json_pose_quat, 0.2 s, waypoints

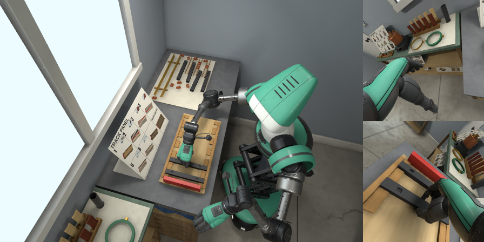R 545 37 836, 0 1 -100, 42 91 1, 12, tips 15 28 124, 16 65 125, 7 45 62, -10 43 56, -22 42 51. L 515 386 1026, 1 -1 -100, -99 -17 -1, 96, tips 15 12 123, 21 -106 124, 4 -106 125, -13 -107 122, -28 -104 102. Base. Camera 662 646 2046, -8 -60 -80, -99 14 0
{"right": {"position": [0.545, 0.037, 0.836], "rotation": [0.000, 0.214, 0.977, 0.003], "gripper": 0.012, "thumb": [0.015, 0.028, 0.124], "index": [0.016, 0.065, 0.125], "middle": [0.007, 0.045, 0.062], "ring": [-0.010, 0.043, 0.056], "little": [-0.022, 0.042, 0.051]}, "left": {"position": [0.515, 0.386, 1.026], "rotation": [0.001, -0.765, 0.644, -0.006], "gripper": 0.096, "thumb": [0.015, 0.012, 0.123], "index": [0.021, -0.106, 0.124], "middle": [0.004, -0.106, 0.125], "ring": [-0.013, -0.107, 0.122], "little": [-0.028, -0.104, 0.102]}, "base": [0.000, 0.000, 0.000]}

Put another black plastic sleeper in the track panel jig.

{"right": {"position": [0.545, 0.037, 0.842], "rotation": [0.003, 0.215, 0.977, 0.009], "gripper": 0.017, "thumb": [0.015, 0.025, 0.124], "index": [0.016, 0.069, 0.125], "middle": [0.007, 0.044, 0.063], "little": [-0.021, 0.041, 0.051]}, "left": {"rotation": [-0.001, -0.763, 0.646, -0.005]}}
